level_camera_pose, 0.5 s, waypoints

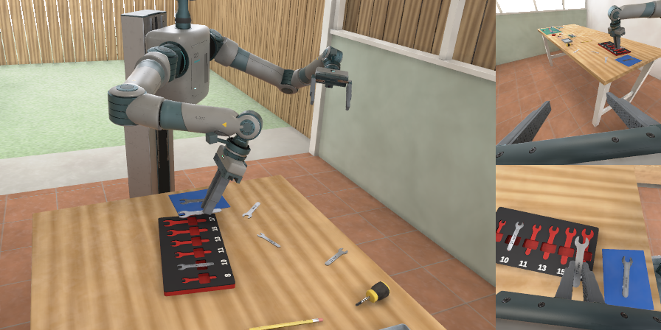R -87 632 1070, -41 91 -12, -28 0 96, 16. L 340 503 1674, -11 53 -84, -99 -10 7, 128. Camera 692, 2 42 91, 100 -4 0
R478658518459591488472500596016 L585626669489553416401490507128

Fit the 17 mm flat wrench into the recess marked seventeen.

R468664517458590491478500597000
